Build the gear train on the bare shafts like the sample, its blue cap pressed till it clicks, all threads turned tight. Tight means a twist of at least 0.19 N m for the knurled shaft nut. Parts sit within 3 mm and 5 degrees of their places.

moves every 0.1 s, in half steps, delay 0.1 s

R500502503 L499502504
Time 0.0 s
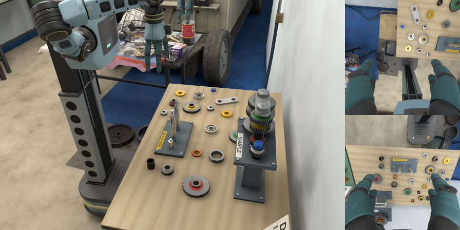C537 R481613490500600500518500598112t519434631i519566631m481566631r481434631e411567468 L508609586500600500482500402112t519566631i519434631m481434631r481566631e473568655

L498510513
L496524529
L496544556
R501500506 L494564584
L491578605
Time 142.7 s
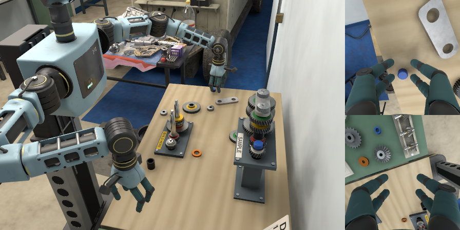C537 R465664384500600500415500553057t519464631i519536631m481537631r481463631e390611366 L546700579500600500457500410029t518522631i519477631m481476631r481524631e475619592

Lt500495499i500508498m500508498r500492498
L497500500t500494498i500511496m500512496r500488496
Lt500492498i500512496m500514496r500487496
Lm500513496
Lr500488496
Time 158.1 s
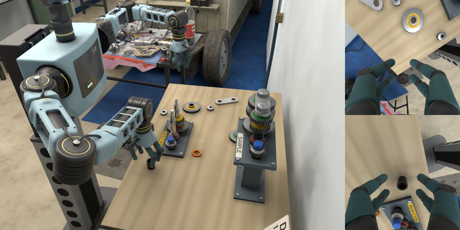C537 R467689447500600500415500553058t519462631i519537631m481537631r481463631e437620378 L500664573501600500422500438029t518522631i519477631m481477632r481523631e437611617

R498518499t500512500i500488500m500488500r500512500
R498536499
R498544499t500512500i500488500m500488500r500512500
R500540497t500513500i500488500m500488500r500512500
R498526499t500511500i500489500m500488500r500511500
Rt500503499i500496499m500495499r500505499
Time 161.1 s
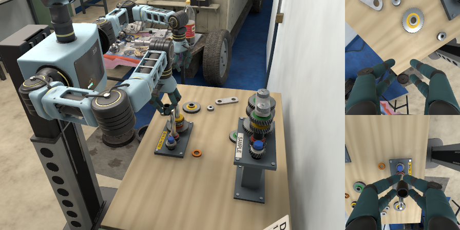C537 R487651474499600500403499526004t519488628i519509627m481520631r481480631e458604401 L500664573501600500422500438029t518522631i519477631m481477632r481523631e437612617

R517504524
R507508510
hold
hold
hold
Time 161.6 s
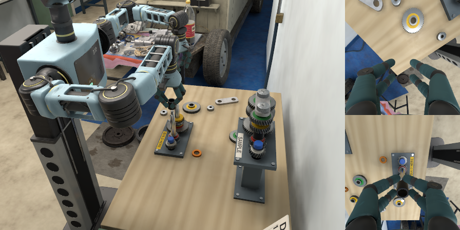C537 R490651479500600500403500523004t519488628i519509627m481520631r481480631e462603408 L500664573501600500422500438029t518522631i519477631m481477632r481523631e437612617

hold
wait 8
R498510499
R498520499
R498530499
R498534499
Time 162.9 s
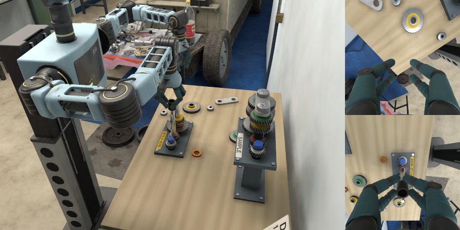C537 R490653479500600500403500523004t519488628i519509627m481520631r481480631e462604408 L500664573501600500422500438029t518522631i519477631m481477632r481523631e437612617

R498540499
R497544498
R497554498
R497564498
R497576498
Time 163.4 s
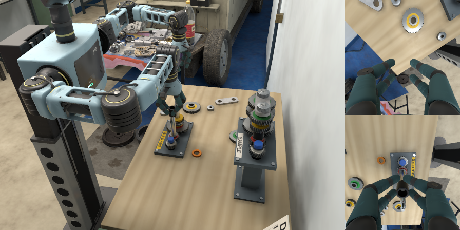C537 R491661479500600500403500523004t519488628i519509627m481520631r481480631e462608408 L500664573501600500422500438029t518522631i519477631m481477632r481523631e437612617

R497584498
R497586498
R496584499
R497568500
R497550500
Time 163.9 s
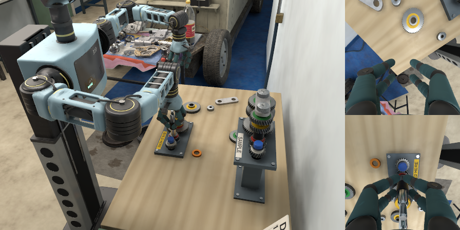C537 R490677479500600500403500523004t519488628i519509627m481520631r481480631e462615408 L500664573501600500422500438029t518522631i519477631m481477632r481523631e437612617

R498530499
hold
hold
R497502498
hold
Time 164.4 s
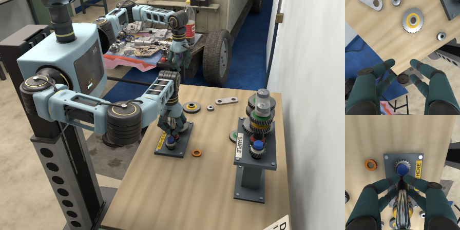C537 R490684479500600500403500523004t519488628i519509627m481520631r481480631e462618408 L500664573501600500422500438029t518522631i519477631m481477632r481523631e437612617

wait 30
R498500499
hold
hold
hold
L498500496t500501500i500499500
Rt500498501i500502501m500490497r500510497 L503512482t500513500i500487500m500488499r500512500
Rt500491502i500510503m500498499r500501499 L511528464t500525500i500475500m500476499r500524500
R498498499t500484502i500519503m500507500r500493500 L522550439t500532500i500467500m500468500r500532500
R497494498t500484502i500519503m500509500r500490500 L531568419
R496476495m500510501r500490501 L535580404i500485499
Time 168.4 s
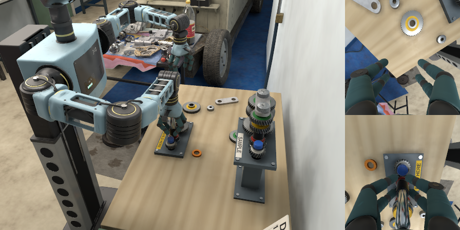C537 R490683479500600500403500523019t519481630i519516629m481522630r481478631e462618408 L502668569500600500422500438070t518544632i519458632m481458632r481542632e441612616

R492456487m500506500r500494500 L538586396
R483444458 L535588397
R469444426 L533588403498500499500
R457456392 L525580424
R448468374m500499500 L517568446
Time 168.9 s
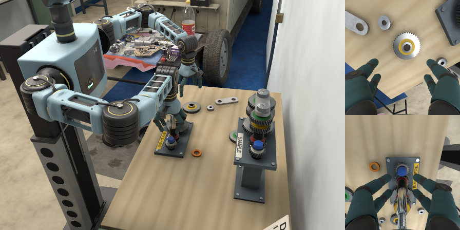C537 R489676474500600500403500523043t519470631i519529631m481531631r481470631e460615403 L510684550500600500422500438097t518557631i519443631m481444632r481556631e460614606

R443476363 L507546470
R440480361 L501526486
R441482359 L499510494
R440484358
R440484358
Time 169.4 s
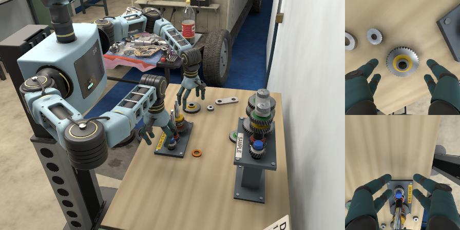C537 R479671448501600501403501523043t519470631i519529631m481530631r481470631e442613381 L512694543500600500422500438097t518557631i519443631m481444632r481556631e466617601

R440484358
R441484359
R441484359
R441484359
R441484359
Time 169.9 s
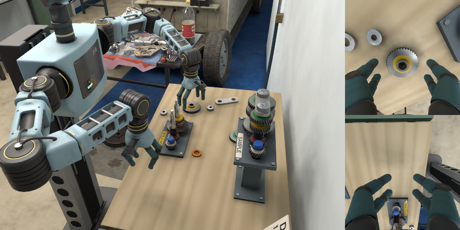C537 R468668421501600501403500523043t519470631i519529631m481530631r481470631e412612367 L512694543500600500422500438097t518557631i519443631m481444632r481556631e466617601

R441484359
R443484363
R449486382e401502515
R459488406e428506515 Le504496495
R473492441
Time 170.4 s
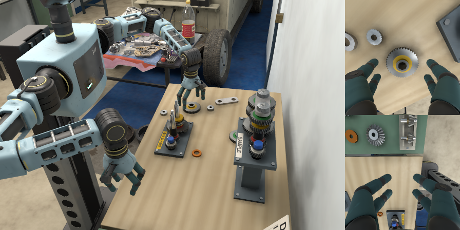C537 R457665394501600501403500523043t519470631i519529631m481530631r481470631e385611367 L512694543500600500422500438097t518557631i519443631m481444632r481556631e466617601

R486496468
hold
hold
R497498500
hold
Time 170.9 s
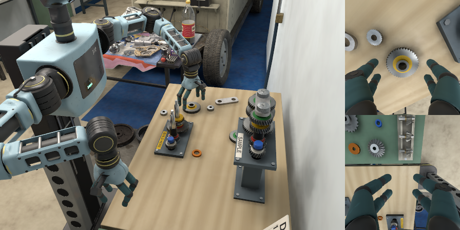C537 R454664386500600500403500523043t519470631i519529631m481530631r481470631e379612368 L512694543500600500422500438097t518557631i519443631m481444632r481556631e467617601

hold
hold
R498498503 L498500503
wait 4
L499518502t500496499i500505500m500503499r500495500
L500536500502500501500
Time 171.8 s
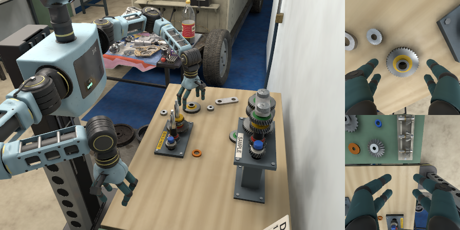C537 R454664386500600500403500523043t519470631i519529631m481530631r481470631e379612368 L512694543500600500422500438097t518557631i519443631m481444632r481556631e466617601

L499546502t500496500i500505500m500504500r500495500
L500540500t500494500i500505500m500505500r500495500
L497526500t500494500i500506500m500505500r500495500
Lm500505500r500495500
Lt500494500i500506500m500505500r500495500
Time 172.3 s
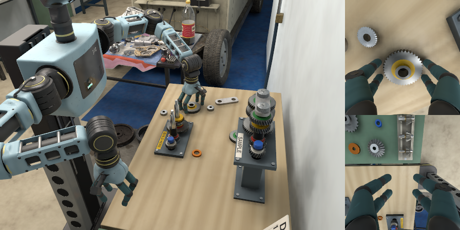C537 R454664386500600500403500523043t519470631i519529631m481530631r481470631e379612368 L512701543499600501422500438081t518548631i519451631m481450631r481549631e468619600

Lt500494500i500506500m500505500r500495500
L499500502t500494500i500506500m500505500r500494500
Lt500499500i500501500m500505500r500495500
Lm500505500r500495500
Lm500501500r500499500
Lt500486500i500520499m500518499r500481499
Lt500472496i500540492m500537492r500462492
Lt500463491i500552483m500551483r500448482
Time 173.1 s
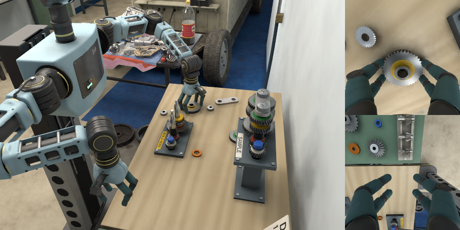C537 R454664386500600500403500523043t519470631i519529631m481530631r481470631e379612368 L512701543500600501422500438071t518543631i519457631m481457631r481542631e468619600

L499496502
L499482502
L499462502t500466492i500552482
L498424496498502499500
L496392492498506499500
L491366479498520499500
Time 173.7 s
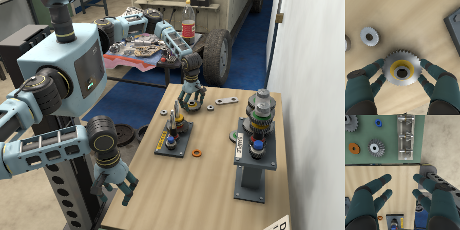C537 R454664387500600500403500523043t519470631i519529631m481530631r481470631e379612368 L512699543500600501422500438068t519541630i519457631m481458631r481540631e467618600

L484358464500536500500e504456501
L477364444500550500500e516454484
L469374426502562501500
L462390406502570501500
L457402392500574500500
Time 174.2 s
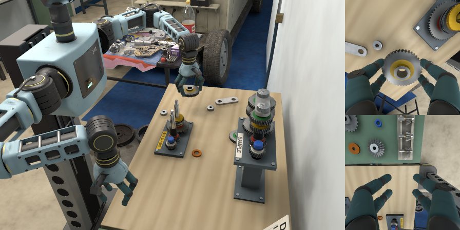C537 R454664387500600500403500523043t519470631i519529631m481530631r481470631e379612368 L510675537500600500411500454068t519541630i519457631m481458631r481540631e468610600

L452416382500574500500
L450426378500570500500
L449440379500564500500
L451454386500554500500e548472409
L461480410499538502500e537484425
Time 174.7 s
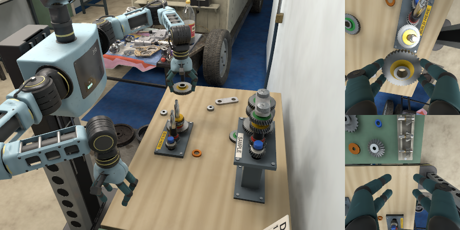C537 R454664386500600500403500523043t519470631i519529631m481530631r481470631e379612368 L501656513500600501400500505068t519541630i519457631m481458631r481540631e479604586

L471504437497524500500e524494446
L485514467497512500500
L492512487
hold
L497500500
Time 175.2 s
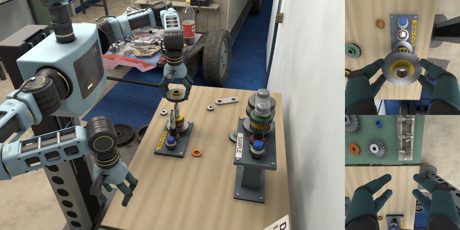C537 R454664386500600500403500523043t519470631i519529631m481530631r481470631e379612369 L496656501500600501403500523068t520541630i519457631m481458631r481540631e484602576

hold
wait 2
Li501552482m501550482r501451482
L498500503i501552482m501550482r501451482
L495510504i501552482m501550482r501451482
L495520504i501552482m501550483r501451482
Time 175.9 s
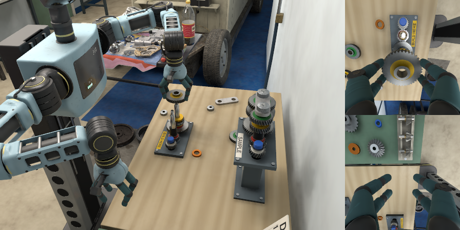C537 R454664386500600500403500523043t519470631i519529631m481530631r481470631e379612369 L496657500500600500403500523068t520541630i519457631m481458631r481540631e484603576

L495528504i501552482m501550483r501451482
L498532503i501552482m501550482r501451482
L498538503i501552482m501550482r501451482
L498544503t499466492i501552482m501550482r501451482
L498554503i502552482m502550483r502451482
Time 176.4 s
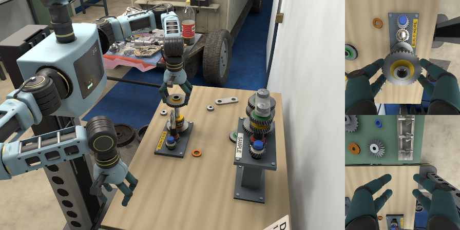C537 R454664386500600500403500523043t519470631i519529631m481530631r481470631e379612369 L495663500500600500403500523068t520541630i519457631m481458631r481540631e484605576

L497564500i502552482m502550483r502451482
L497572500i502552482m502550482r502451482
L496568502i502552482m502550482r502451482
L498554503i502552482m502550482r502451482
L498534503i502552482m502550483r502451482
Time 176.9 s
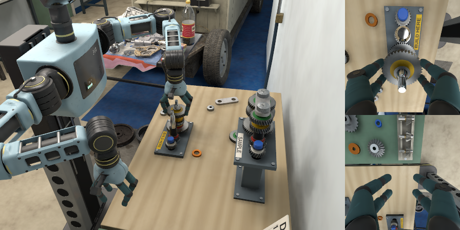C537 R454664386500600500403500523043t519470631i519529631m481530631r481470631e379612369 L495676500500600500403500523068t519541630i519457631m481458631r481540631e484611576

L498516503i502552482m502550483r502451482
Li502552482m502550482r502451482
Li502552482m502551482r502451482
Li502552482m502551482r502452482
Li502552482m502550482r502451482
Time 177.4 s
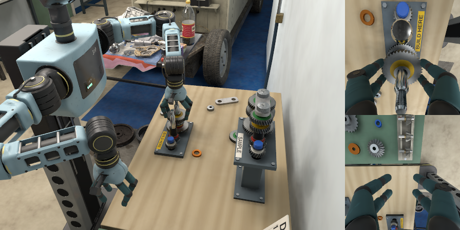C537 R454664386500600500403500523043t519470631i519529631m481530631r481470631e379612369 L495680501500600500403500523068t519541630i519457631m481458631r481540631e484613576

L499504502t499474496i502541490m502540490r502462490
L499502502t500491500i501515499m501514499r501486499
L499498502t500501500i500499500m500499500r500501500
L499496502t500503500i500497500m500497500r500503500
L499488502t500505500i500495500m500495500r500505500
L499470502t500508500i500493500m500493500r500508500
L501452506500498500500r500508500
L509436521500488500500t499503500i500498500m500497500r500505500
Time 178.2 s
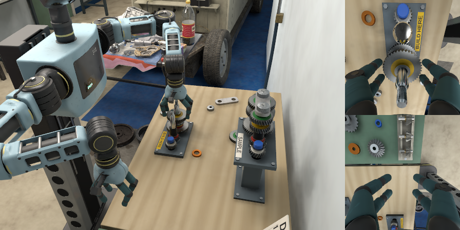C537 R454664386500600500403500523043t519470631i519529631m481530631r481470631e379612368 L495678500500600500403500523082t519549631i519450631m481451631r481547631e484613576

L522434541500472500500i500501500r500501500e485468531
L541452566500450500500m500501500e474472553
L556476587500432500500e467486563
L565502594500418500500
L572516591500412500500
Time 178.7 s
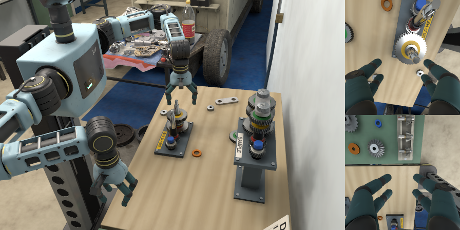C537 R454664386500600501403500523043t519470631i519529631m481530631r481470631e379612368 L502669511500600500400500496084t518550631i519450631m481450631r481550631e481608583

L579524574502408501500
L586526559503408500500
L595526539503408500500
L600528522501408498500
L605534509501408498500
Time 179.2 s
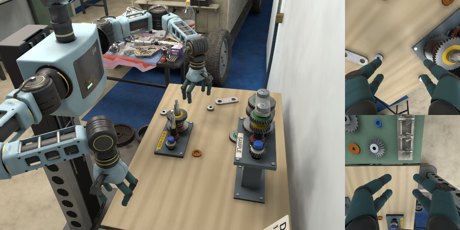C537 R454664386500600500403500523043t519470631i519529631m481530631r481470631e379612368 L519673523499600500422499438084t518550631i519450631m481450631r481550631e478610588

L606546500501410498500
L594568496500414497500
L578590494501424496500
L550592496501448496500
L527580497
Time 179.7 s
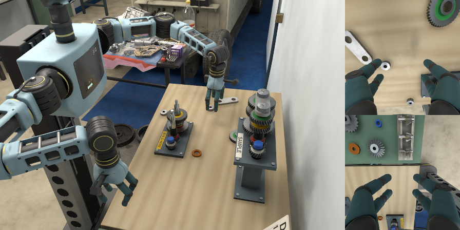C537 R454664386500600500403500523043t519470631i519529631m481530631r481470631e379612369 L538685523498600500469500405084t518550631i519450631m481450631r481550631e484615577

L511552498500490497500
L503528500
hold
hold
hold
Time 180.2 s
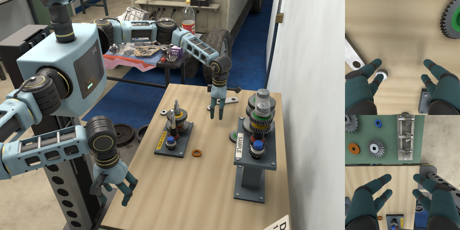C537 R454664386500600500403500523043t519470631i519529631m481530631r481470631e379612369 L540694523499600500477500403084t518550631i519450631m481450631r481550631e485620573

hold
B503500500
B511501500
B523502500
B535502500
B544503500
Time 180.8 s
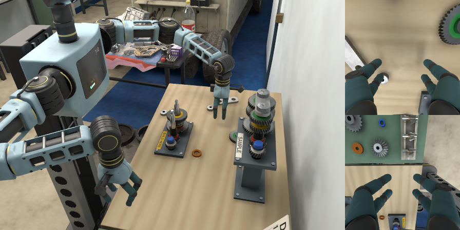C537 R458664386501600500403501523043t519470631i519529631m481530631r481470631e384612368 L545693522500600500477500403084t518550631i519450631m481450631r481550631e489620572

R507502500 B551503500
B554504499
B553503499
B549503500
B542503500
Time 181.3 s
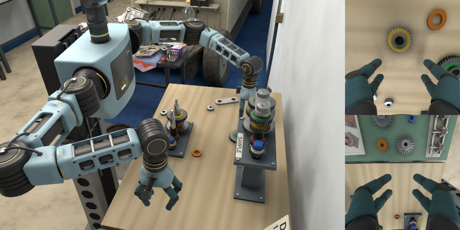C537 R486664382500600500403500523043t519470631i519529631m481530631r481470631e409612365 L573694519499600500477500403084t518550631i519450631m481450631r481550631e515620569

B533504500
B522503500
hold
hold
hold
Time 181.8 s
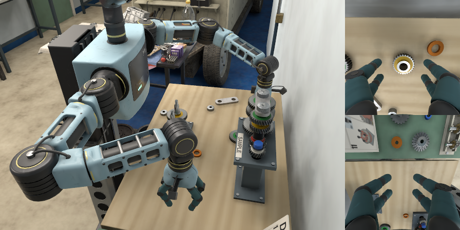C537 R498664382500600500403500523043t519470631i519529631m481530631r481470631e425612363 L585694518499600500477500403084t518550631i519450631m481450631r481550631e530620568

hold
hold
hold
hold
hold
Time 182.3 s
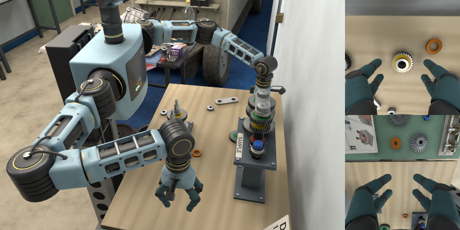C537 R497664381500600500403500523043t519470631i519529631m481530631r481470631e425612363 L584694517500600500476500403084t518550631i519450631m481450631r481550631e529621567

hold
hold
hold
hold
hold
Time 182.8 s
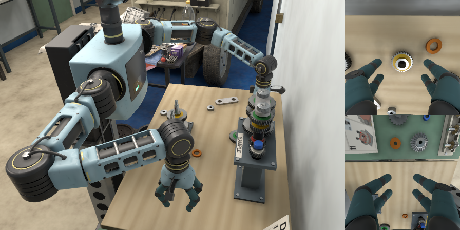C537 R497664381500600500403500523043t519470631i519529631m481530631r481470631e425612363 L584693517500600500476500403084t518550631i519450631m481450631r481550631e529621567

hold
L506512502t500494500i500505500m500505500r500495500
L508522503
L509528501t500494500i500505500m500505500r500495500
L509530501t500494500i500505500m500505500r500495500
L507528500t500494500i500505500m500505500r500495500
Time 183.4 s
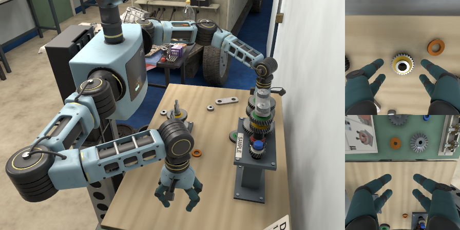C537 R497664381500600500403500523043t519470631i519529631m481530631r481470631e425612363 L585696518500600500477500403073t518544631i519455631m481455631r481545631e529622566

L506526502t500494500i500505500m500505500r500495500
L504524501t500494500i500505500m500505500r500495500
L503522502t500495500i500505500m500505500r500495500
L502518501t500495500i500505500m500505500r500495500
L502514501t500495500i500505500m500505500r500495500
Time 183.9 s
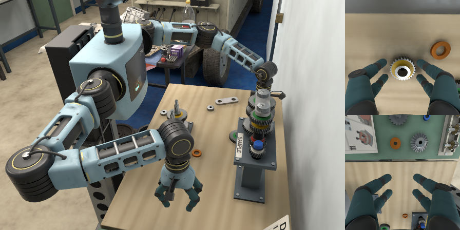C537 R497664381500600500403500523043t519470631i519529631m481530631r481470631e425612363 L585700518500600500477500403058t518535631i519461631m481461631r481539631e530624565

Lt500495500i500505500m500505500r500495500
Lt500495500i500505500m500505500r500495500
L504504501t500495500i500505500m500505500r500495500
Lt500495500i500505500m500505500r500495500
Lt500496500i500505500m500505500r500495500
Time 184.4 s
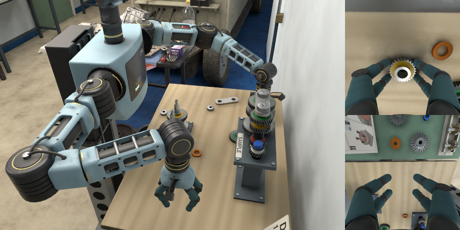C537 R497664381500600500403500523043t519470631i519529631m481530631r481470631e425612363 L585701517500600500477500403046t518529631i519467631m481467631r481533631e530624564

Lt500501500i500505500m500505500r500495500
Li500505500m500501500r500495500
Li500501500r500495500
Lt500488497i500517495m500517495r500483495
Lt500476492i500534486m500535486r500466486
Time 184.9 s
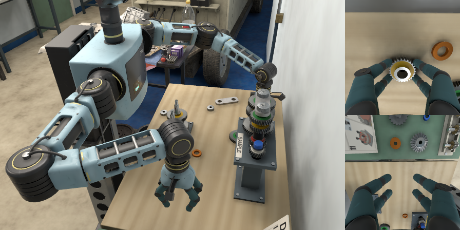C537 R497664381500600500403500523043t519470631i519529631m481530631r481470631e425612363 L585701517500600500476500403040t518529631i519472631m481470631r481528631e530624564

Lt500468486i500545475m500546475r500455474
L502500501
L500486500t500471487m500544476
L494466498500502500500
L467444488498512499500t499472488
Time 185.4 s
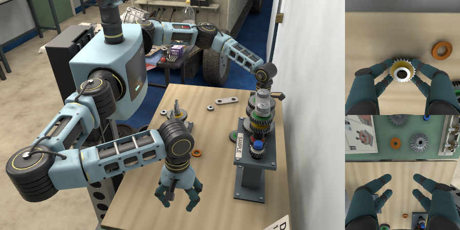C537 R497664381500600500403500523043t519470631i519529631m481530631r481470631e425612363 L585700517500600500476500403033t519524629i519474631m481474631r481525631e530624564

L436426479500524500500
L406424467500538500500
L386428460500550500500
L377434456499558502500
L372436455500564503500
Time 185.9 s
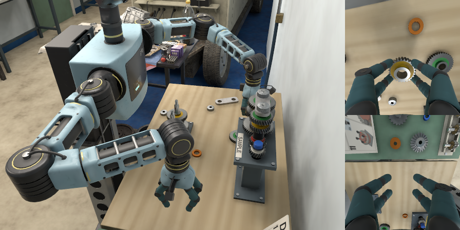C537 R497664381500600500403500523043t519470631i519529631m481530631r481470631e425612363 L570687512501600500457500410033t519524629i519474631m481473631r481525631e527618573

L371438454500568503500
L371438454500572503500
Re488504503 L370438455500574503500e505468494
L370438455500576503500e510466480
L370438455500578503500e514468471
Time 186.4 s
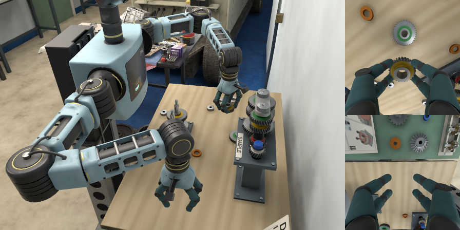C537 R497664381500600500403500523043t519470631i519529631m481530631r481470631e425612363 L544674502501600500421501439033t519524629i519474631m481474631r481525631e525612577

L371438454500578503500e519468457
L370440455500576503500e522470449
L370440455500572503500e525466432
L370440455500568503500e526464423
L371440454500564503500e526462405
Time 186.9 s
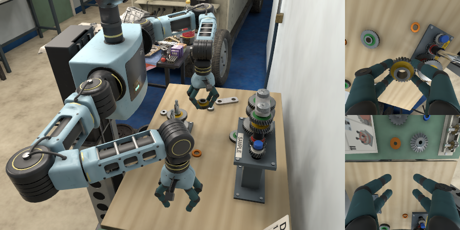C537 R497664381500600500403500523043t519470631i519529631m481530631r481470631e425612363 L521663494501600500402501481033t519524629i519474631m481474631r481525631e528606572

L372450455500558503500e525466397
L380462458499548502500e517468387
L403488467499536502500e515480405
L432512478499524502500e509492423
L461520489
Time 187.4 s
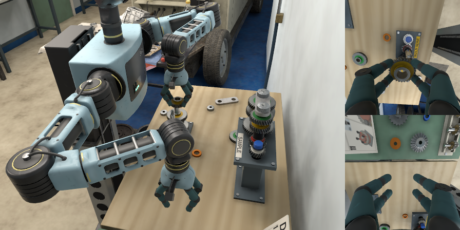C537 R497664381500600500403500523043t519470631i519529631m481530631r481470631e425612363 L495654484501600500402501520033t519524629i519474631m481474631r481525631e532600555

L482516497
L494508501
hold
hold
hold
hold
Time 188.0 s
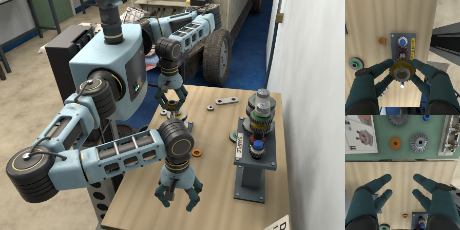C537 R497664381500600500403500523043t519470631i519529631m481530631r481470631e425613363 L491657483500600500403500523033t519524629i519474631m481473631r481525631e532601551

hold
L506502502
L508502503
L508502503
L508502503
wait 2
